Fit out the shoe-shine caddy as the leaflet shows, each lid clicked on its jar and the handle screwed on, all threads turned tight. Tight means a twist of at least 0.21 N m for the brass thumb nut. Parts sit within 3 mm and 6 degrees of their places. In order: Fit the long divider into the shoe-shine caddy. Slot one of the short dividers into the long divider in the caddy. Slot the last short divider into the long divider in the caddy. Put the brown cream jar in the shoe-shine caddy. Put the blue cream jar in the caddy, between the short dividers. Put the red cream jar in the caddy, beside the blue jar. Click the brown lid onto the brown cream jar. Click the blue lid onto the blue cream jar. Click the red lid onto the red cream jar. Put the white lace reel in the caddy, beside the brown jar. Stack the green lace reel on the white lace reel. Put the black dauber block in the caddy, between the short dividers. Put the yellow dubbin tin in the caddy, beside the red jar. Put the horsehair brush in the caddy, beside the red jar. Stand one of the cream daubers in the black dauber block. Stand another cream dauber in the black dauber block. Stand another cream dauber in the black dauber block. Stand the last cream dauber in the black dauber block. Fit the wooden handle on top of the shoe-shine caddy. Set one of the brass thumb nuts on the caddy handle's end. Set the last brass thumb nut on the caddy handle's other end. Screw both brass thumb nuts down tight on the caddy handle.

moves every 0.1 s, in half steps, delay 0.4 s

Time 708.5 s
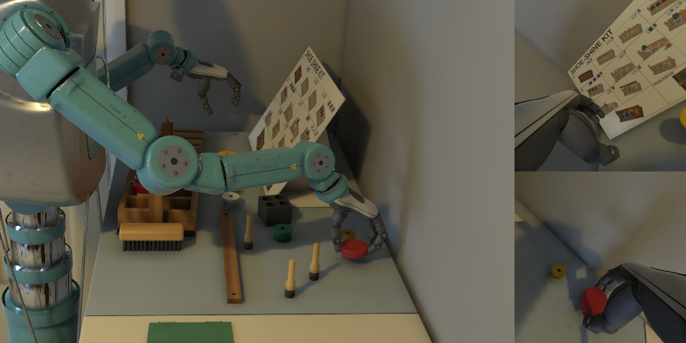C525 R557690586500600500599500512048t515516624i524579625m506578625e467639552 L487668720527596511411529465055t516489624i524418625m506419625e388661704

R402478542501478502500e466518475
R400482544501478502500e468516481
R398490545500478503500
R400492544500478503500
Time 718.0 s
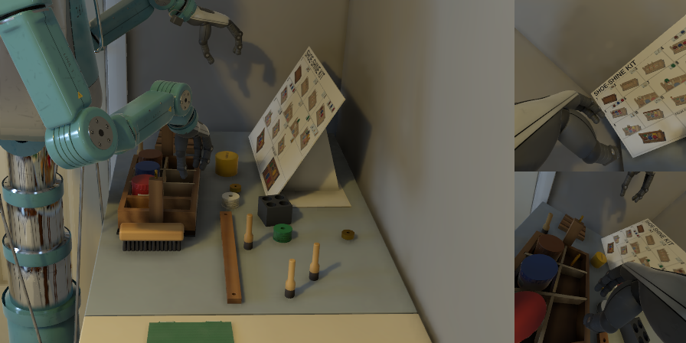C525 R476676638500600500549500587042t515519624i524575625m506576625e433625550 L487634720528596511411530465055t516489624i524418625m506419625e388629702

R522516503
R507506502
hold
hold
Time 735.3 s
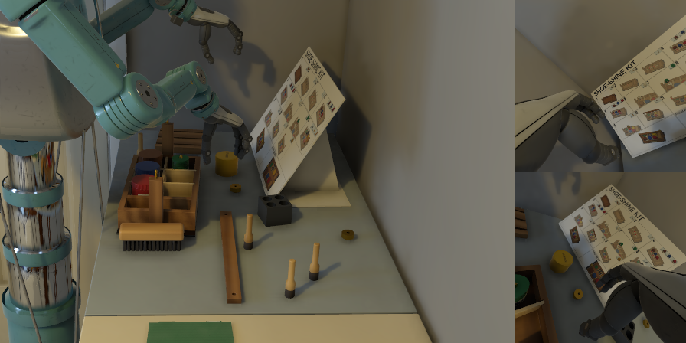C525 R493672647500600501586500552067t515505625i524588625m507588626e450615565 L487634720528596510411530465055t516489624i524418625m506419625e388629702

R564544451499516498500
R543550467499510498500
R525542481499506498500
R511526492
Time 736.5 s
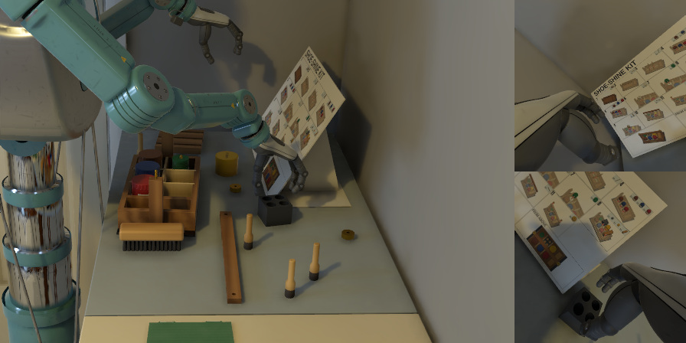C525 R520681627500600500595500531067t515505625i524588625m507588626e455611562 L487634720528596510411530465055t516489624i524418625m506419625e388629702

hold
hold
Rt500501500i500497500m500497500
Rt500503500i500495500m500495500
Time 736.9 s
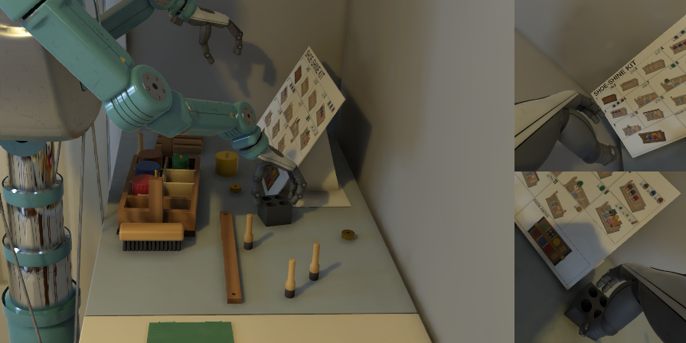C525 R520688627500600500595500530067t515505625i524588625m507588626e454612566 L487634720528596510411530465055t516489624i524418625m506419625e388629702

Rm500495500
Rt500503500i500495500m500495500
Rt500503500i500495500m500495500
Rt500503500i500495500m500494500
Rt500498500i500495500m500499500
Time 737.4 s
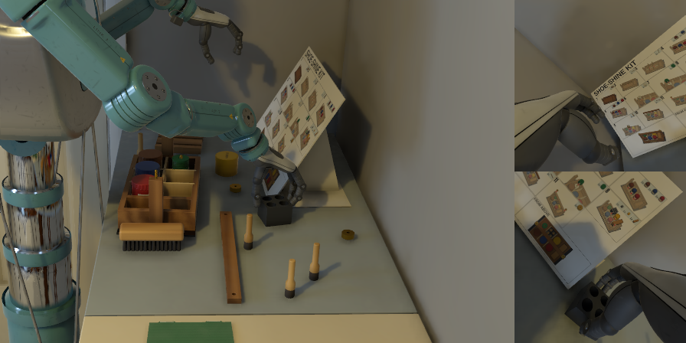C525 R520688627500600500595500530064t515506625i524585625m507585626e454612567 L487634720528596510411530465055t516489624i524418625m506419625e388629702

Rt501506500i499498500m500497499
Rt501515499i499495499m500494498
Rt501522498i499493499m499491498
R498496501i499492499
R495476504500496500500t501521497i499489498m500489497
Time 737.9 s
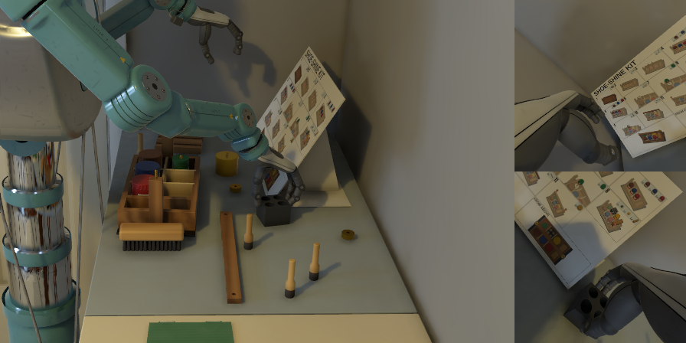C525 R520688627500600500595500530057t515508625i524579626m507579626e454612567 L487634720528596510411530465055t516489624i524418625m506419625e388629702

R489456506500492500500m500488497e510490467
R474448512500480500500
R456450518500470500500
R447462523500464500500
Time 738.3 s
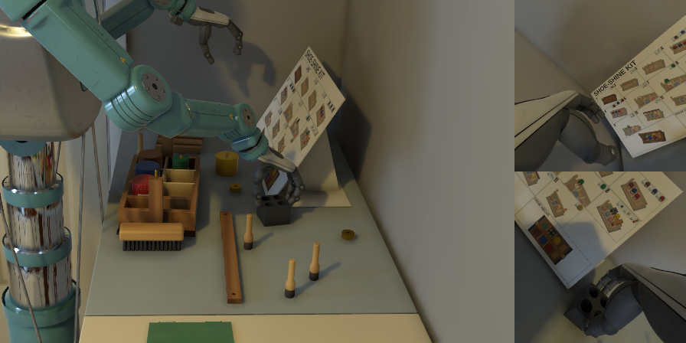C525 R520688627500600500595500530054t515510625i524579625m506579625e454612566 L487634720528596510411530465055t516489624i524418625m506419625e388629702

R445474524500464503500
R447480526500464503500
R447480526501464502500
R445482524500464500500
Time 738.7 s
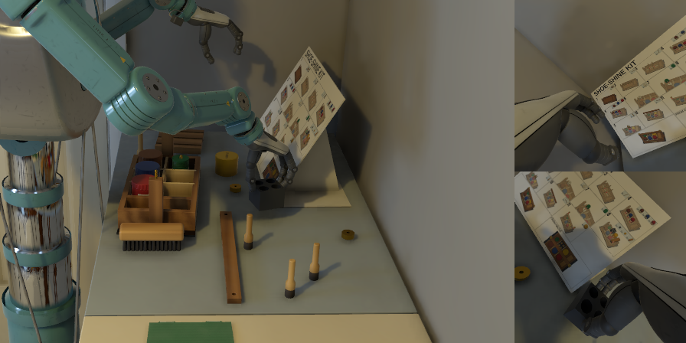C525 R515678629501600500590499543053t515510624i523578625m506578625e455610558 L487634720528596510411530465055t516489624i524418625m506419625e388629702

R445482524500464500500
R448480524501464502500e516484491
R448480524501464502500e518482494
R448486524500464500500e514484499
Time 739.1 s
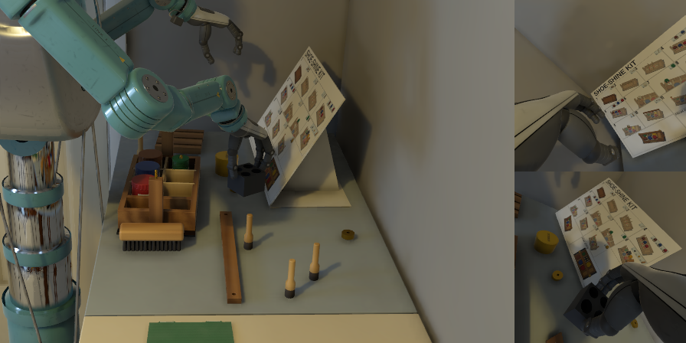C525 R503673635500600500576500565053t515510624i523578625m506578625e456609553 L487634720528596510411530465055t516489624i524418625m506419625e388629702

R447492523500464500500
R445498524501464502500
R447504526501464502500
R448508524498464501500
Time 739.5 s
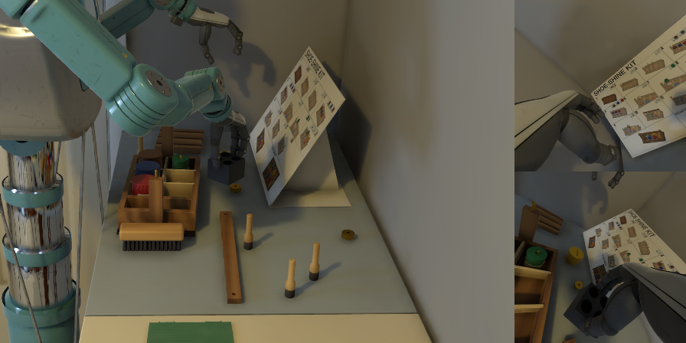C525 R491669640500600500555500583053t515510624i523578625m506578625e458607551 L487634720528596510411530465055t516489624i524418625m506419625e388629702

R448508524498464501500
R448510524500466500500t500521497i500491499m500490498
R451510522500468500500
R462514516500474500500
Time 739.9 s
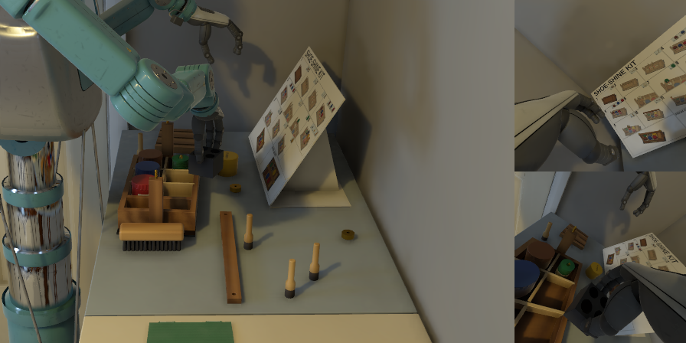C525 R480668645500600501531499595053t515510624i523578625m506578625e460605552 L487634720528596510411530465055t516489624i524418625m506419625e388629702

R474514512501482502500
R486510505
hold
R500500500500500500500
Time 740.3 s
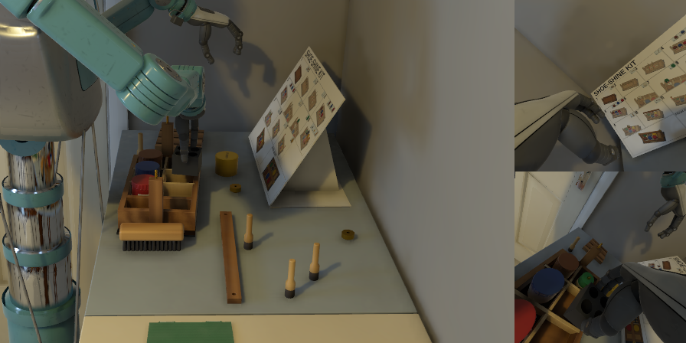C525 R469671650501600500506500600053t514510624i524578625m507578625e462604557 L487634720528596510411530465055t516489624i524418625m506419625e388629702

hold
R501504502
R501524502
R498544501499502498500
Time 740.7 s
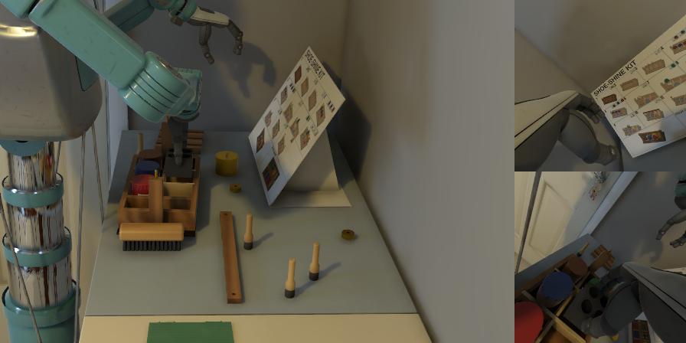C525 R465673651500600500498500600053t514510624i524578625m507578625e462604559 L487634720528596510411530465055t516489624i524418625m506419625e388629702

R498550501t502521498
R498546501
R500528500
hold
hold
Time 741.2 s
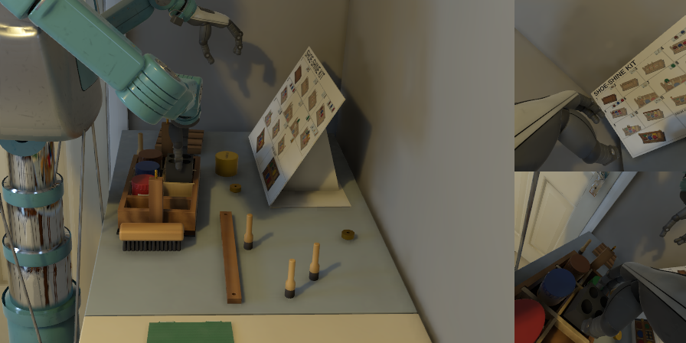C525 R465678652500600500498500600053t514510624i524578625m507579625e460606560 L487634720528596510411530465055t516489624i524418625m506419625e388629702

hold
hold
R500500500t501511500i499495500m499494499
Rt499500500i500499500m500499500
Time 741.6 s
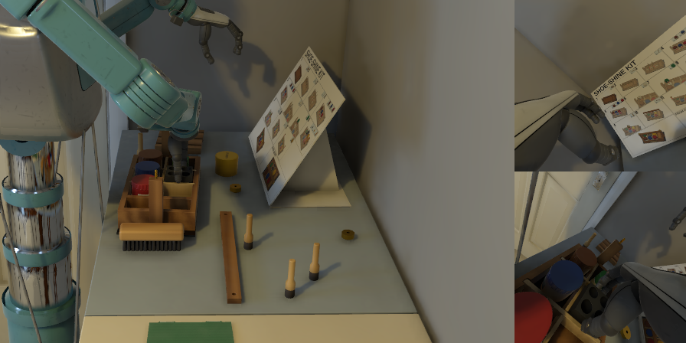C525 R465684652501600500499500600054t514510624i524578625m507578625e458608562 L487634720528596510411530465055t516489624i524418625m506419625e388629702

Rt500499500i500501500m500501500
Rt500499500i500502500m500502500
Rt500499500i500503500m500503500
Rt500499500
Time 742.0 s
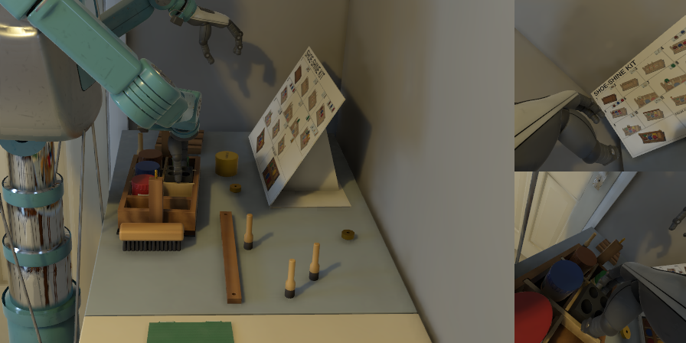C525 R465684652501600500499500600054t514510624i524578625m507578625e458608562 L487634720528596510411530465055t516489624i524418625m506419625e388629702

R502488499m500503500 L502514493501504504500t499504500i500496500m500495500
R502464496500502500500 L504536482502510509500
R513454477500510500500t500501500i500502500m500503500 L507560470500518513500
R527460447500520500500t501503500m500502500 L508582458499526518500
R541472421500528500500m500501500e498488418 L511596452500530520500t500501500
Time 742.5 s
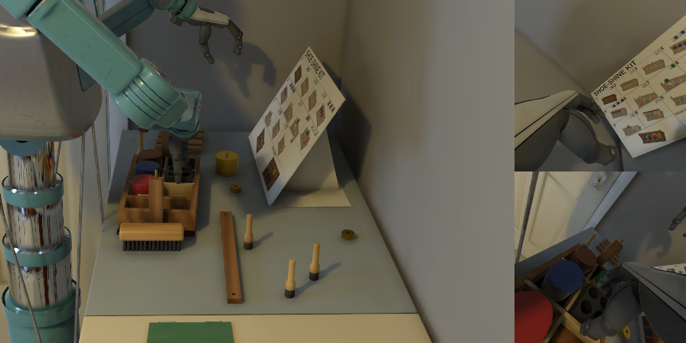C525 R465684652501600500499500600059t514506624i524581625m507580625e458608562 L487634720528596510411530465055t516489624i524418625m506419625e388629702

R548482408500534500500e489488410 L512598450497532520500
R552488403501538502500 L512598450495532519500
R550490401501538502500t500501500 L511596452495532519500
R552490400500538500500 L508582458497526515500
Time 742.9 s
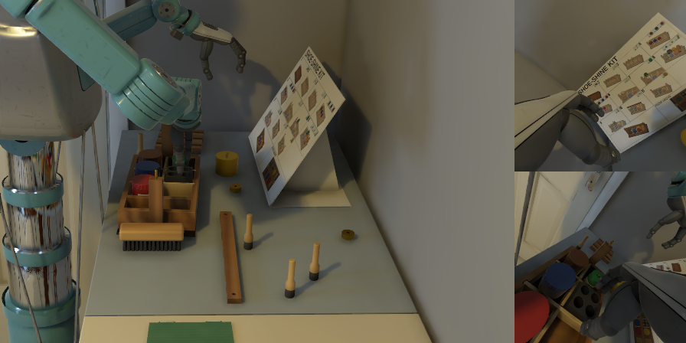C525 R467677648501600500504500600061t514507624i524583625m507583625e459606554 L488644716521597508406523474063t515492624i524414625m506414625e388629703

R552490400498538501500 L506560468497520512500
R552490400498538501500 L503536480496512508500
R552492400500536500500 L502516493
R552492400500538500500
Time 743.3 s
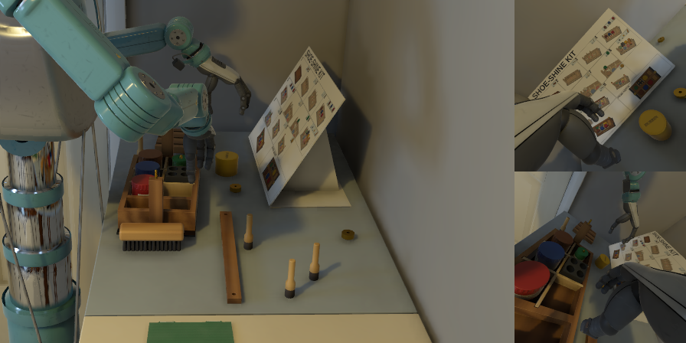C525 R479672626500600501533499594060t515509624i524583625m507584625e455604535 L490668703506600503400506500064t515493624i524414625m506414625e392628705

R550490401500538500500
R550490401499538498500e477474457
R552492400499538498500
R552494400500538500500
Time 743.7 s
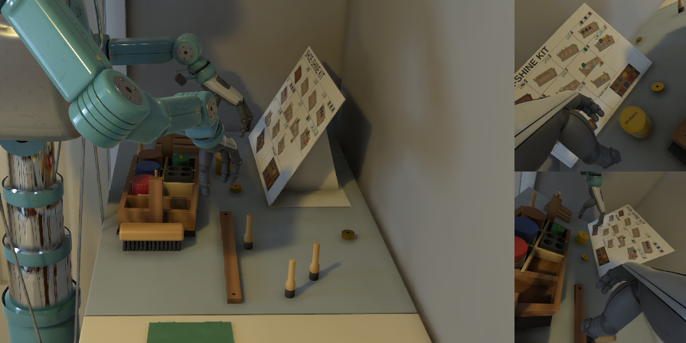C525 R490670604500600500558500582059t515509624i524583625m507584625e449600521 L491677699500600500400500510064t515493624i524414625m506414625e395628706

R552496400500538500500
R550496401500536500500
R550496404498536501500
R544496416498532501500
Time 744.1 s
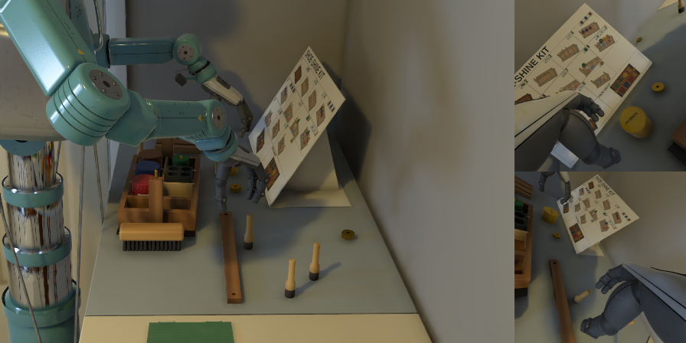C525 R501668583500600500578499562059t515509624i524583625m507584625e443595511 L491676699500600500400500510064t515493624i524414625m506414625e395628706

R534496436499524498500
R519496463499514498500
R508498484500506500500
R502500496500502500500
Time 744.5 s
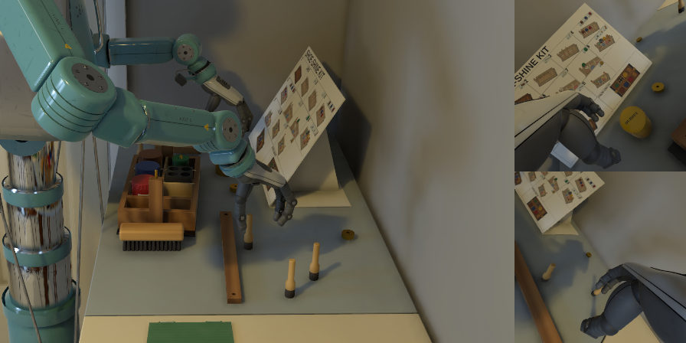C525 R512667562500600500592500538059t515509624i524583625m507584625e440592506 L491677699500600500400500510064t515493624i524414625m506414625e395628706

hold
hold
B500495500
B500484500
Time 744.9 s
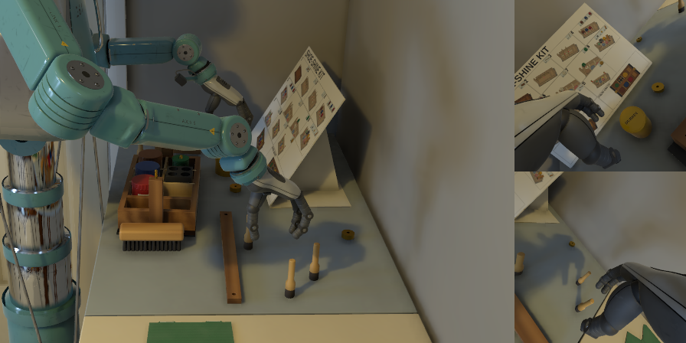C525 R517667552500600500596500527059t515509624i524583625m507584625e439591505 L491677699500600500400500510064t515493624i524414625m506414625e395628706

B500472500
B500469500
L499498496 B500477500
hold
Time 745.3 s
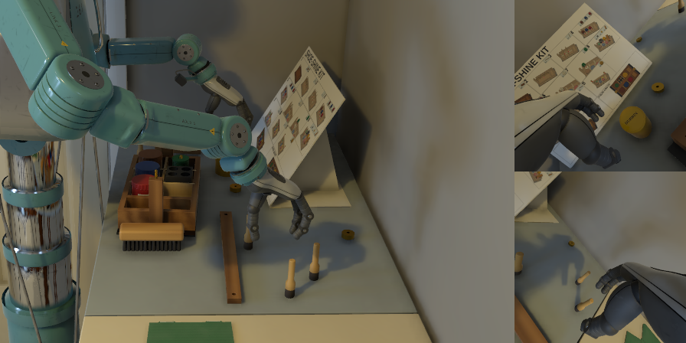C525 R517667552500600500596500527059t515509624i524583625m507584625e439591505 L491677698500600500400500510064t515493624i524414625m506414625e395628705

hold
hold
hold
hold
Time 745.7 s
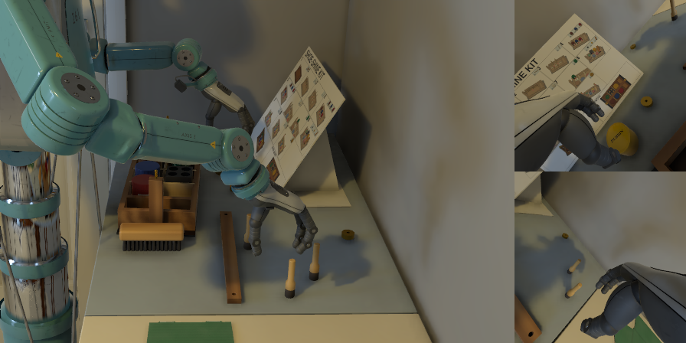C525 R518667539500600500596500527059t515509624i524583625m507584625e440591493 L492676685500600501400500510064t515493624i524414625m506414625e396628694

hold
hold
hold
hold
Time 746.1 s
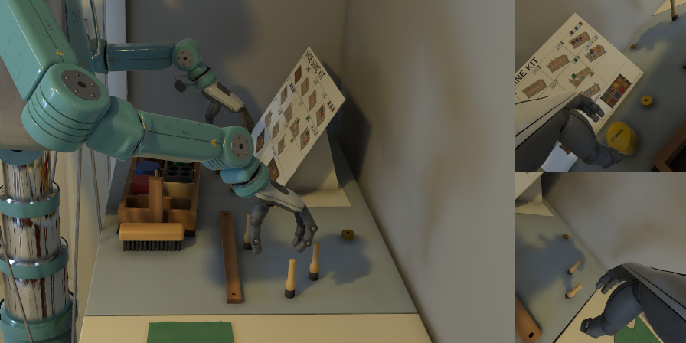C525 R518667540500600500596500527059t515509624i524583625m507584625e440591493 L492677687500600500400500510064t515493624i524414625m506414625e396628694

L502514496
L502526496
L502522496
L500508497
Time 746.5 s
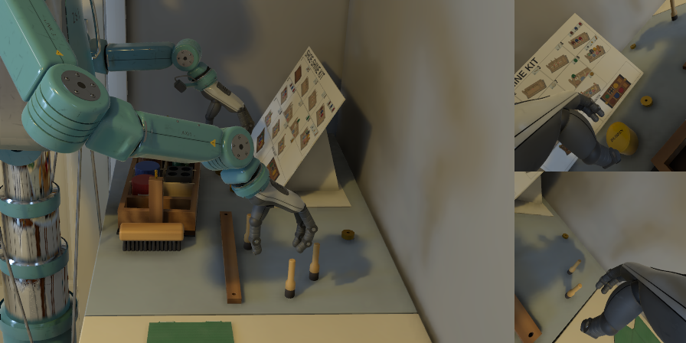C525 R518667540500600500596500527059t515509624i524583625m507584625e440591493 L492677687500600500400500510064t515493624i524414625m506414625e396628694

hold
hold
L500516500
L500532500
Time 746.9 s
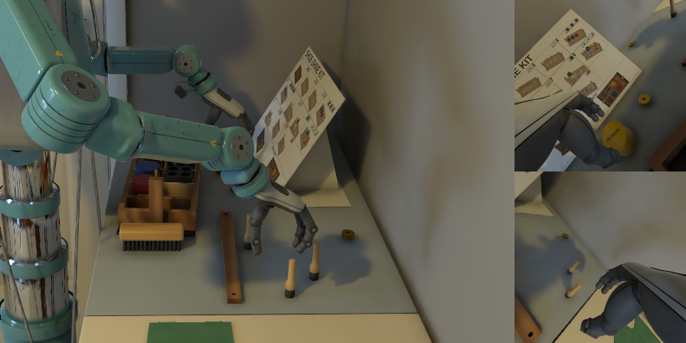C525 R518667540500600500596500527059t515509624i524583625m507584625e440591493 L492680686500600500400500510064t515493624i524414625m506414625e397628693

L498536501
L498530501
L500518500
hold
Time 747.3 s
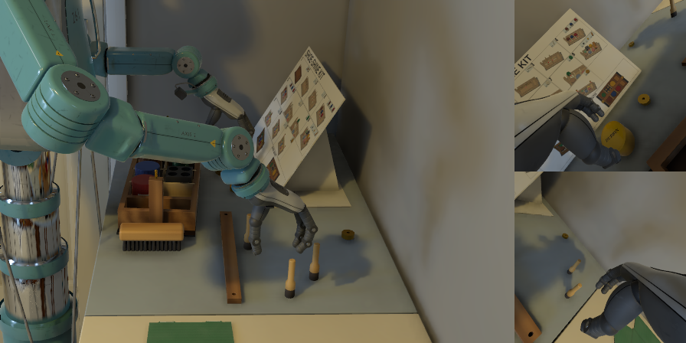C525 R518667540500600500596500527059t515509624i524583625m507584625e440591493 L492681686500600500400500510064t515493624i524414625m506414625e397628692

hold
Lt500497500i500503500m500503500
Lt500495500i500505500m500505500
hold
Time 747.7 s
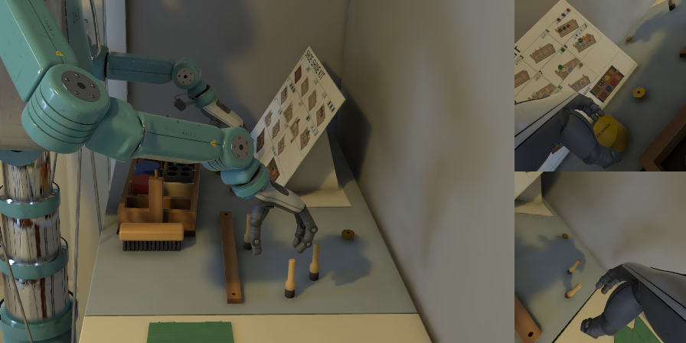C525 R518667540500600500596500527059t515509624i524583625m507584625e440591493 L492688686500600500400500510064t515493624i524414625m506414625e397628692

Lt500496500i500505500m500505500
Lt500496500i500505500m500505500
Lt500496500i500501500m500505500
Li500501500m500501500
Lt501488499i500505500m500504499
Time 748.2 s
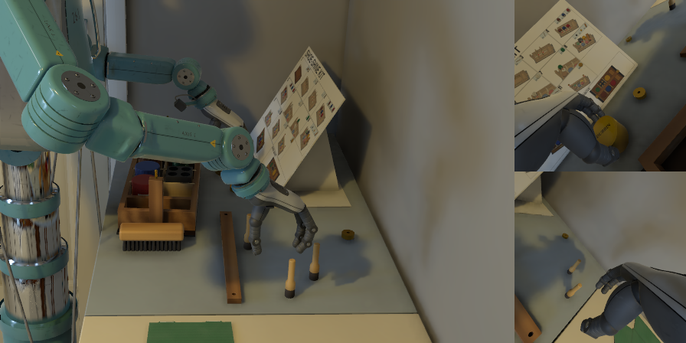C525 R518667540500600500596500527059t515509624i524583625m507584625e440591493 L492688686500600500400500510056t515489624i524418625m506418625e397628692

Lt501481498i499509499m500508498
Lt501480497i499509499m500509498
L500496500t501479496i499511498m500511497
L497476492500502500500
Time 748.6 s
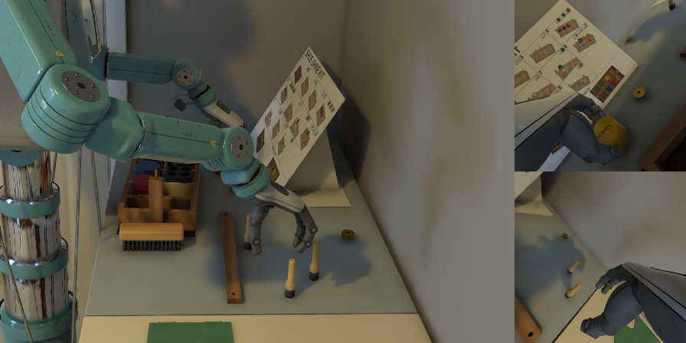C525 R518667540500600500596500527059t515509624i524583625m507584625e440591493 L492688686500600500400500510052t515488625i524420626m506421626e397628692

L491450482499508498500
L480434460500516500500
L469428436500524500500
L462430421500530500500
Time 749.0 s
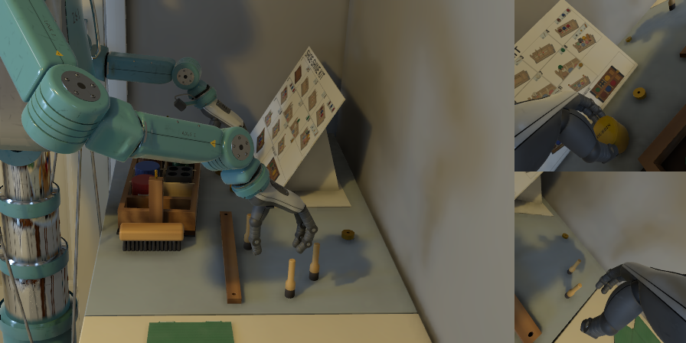C525 R518667540500600500596500527059t515509624i524583625m507584625e440591493 L492687686500600500400500510050t515486624i524421625m506421625e397628692

L460440415500532500500
L458454409498534501500
L453470402498536501500
L451488399500538500500
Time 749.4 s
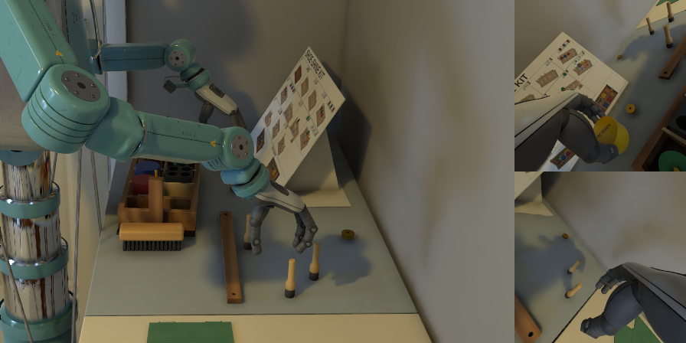C525 R518667540500600500596500527059t515509624i524583625m507584625e440591493 L487673676501600500403501523049t515486624i524422625m506421625e393628693

L451506399500538500500e494506479
L453518402498538501500e495506476
L458524412498534501500e497506477
L469530436498524501500
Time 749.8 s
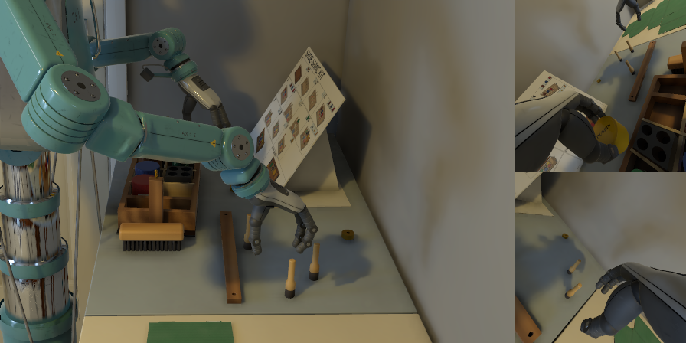C525 R518667540500600500596500527059t515509624i524583625m507584625e440591493 L477665656501600500412500547049t515486624i524422625m506421625e390628693

L481534462498514501500
L492522483
L498508497500502500500
L500500500
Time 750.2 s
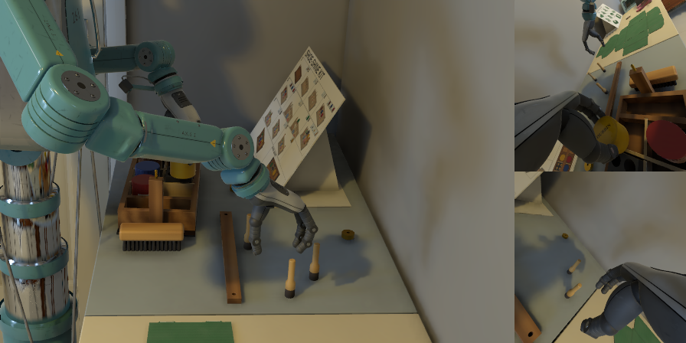C525 R518667540500600500596500527059t515509624i524583625m507584625e440591493 L468668638500600500425500566049t515486624i524422625m506421625e389629689

hold
L500502500
L500522500
L498544501498500501500
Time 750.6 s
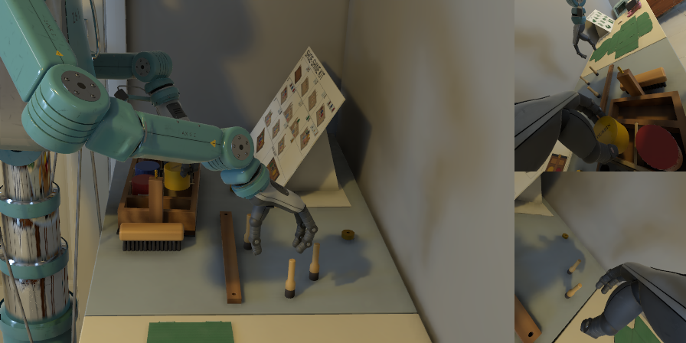C525 R518667540500600500596500527059t515509624i524583625m507584625e440591493 L466673633500600500430500571049t515486624i524422625m506421625e389629687

L498550501
L501546502
L500528500
hold
hold
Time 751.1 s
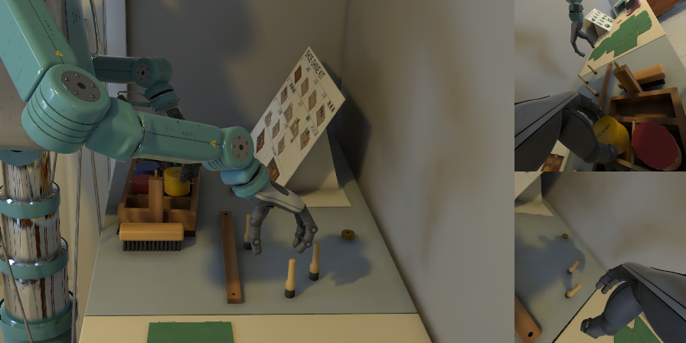C525 R518667540500600500596500527059t515509624i524583625m507584625e440591493 L466677633500600500430500571049t515486624i524422625m506421625e389629687

hold
Lt500489499i499505499m500505499
Lt499500500i500501500m500501500
Lt500501500i500499500m500499500
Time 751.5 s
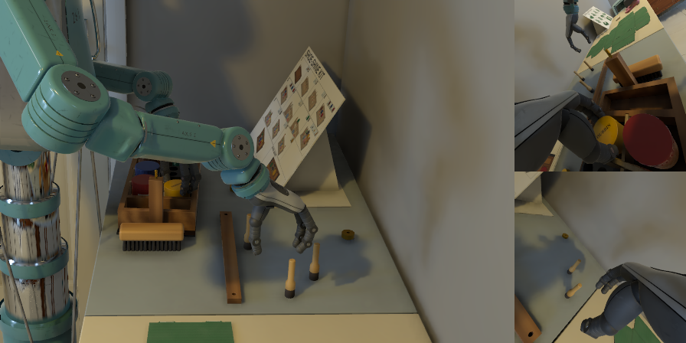C525 R518667540500600500596500527059t515509624i524583625m507584625e440591493 L466684633500600499430500571049t515486624i524422625m506421625e389629687

Lt500501500i500498500m500498500
Lt500501500i500498500m500498500
Lt500501500i500498500m500498500
L502488499
L501464494500502500500
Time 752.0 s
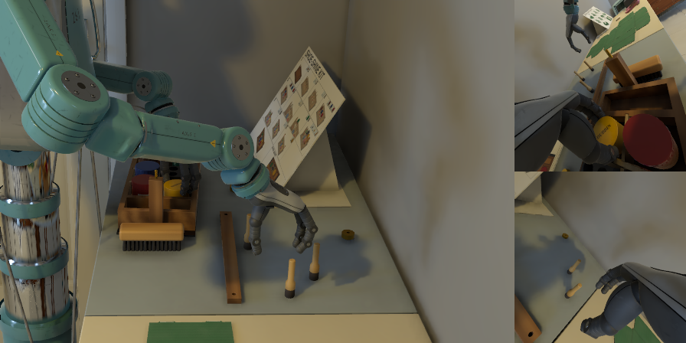C525 R518667540500600500596500527059t515509624i524583625m507584625e440591493 L466684633500600499430500571053t515488624i524421625m506421625e389629687

L500450480500510500500t500498500i500501500m501501500
L500450457500522500500t500493500i499503500m500503500
L500454437500532500500t500497500i500502500m500502500
L501456426500536500500t500496500i500502500m500502500
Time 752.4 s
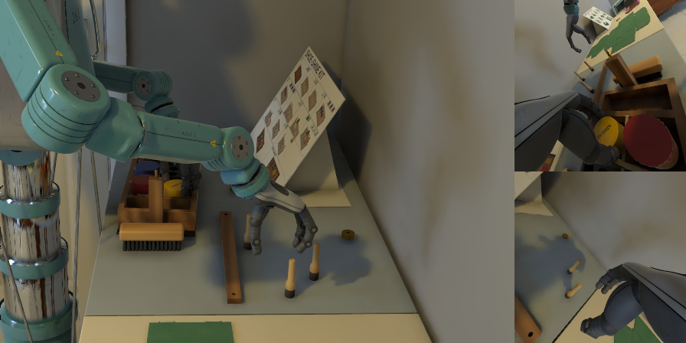C525 R518667540500600500596500527059t515509624i524583625m507584625e440591493 L466683633500600499430500571056t515489624i524418625m506418625e389629687

L501458422500538500500t501489499i500506500m500506499
L501460422500538500500t500497500i500502500m500502500e576496477
L501462422500538500500t500503500e586488485
L502464423500538500500i500498500m500498500e591482481
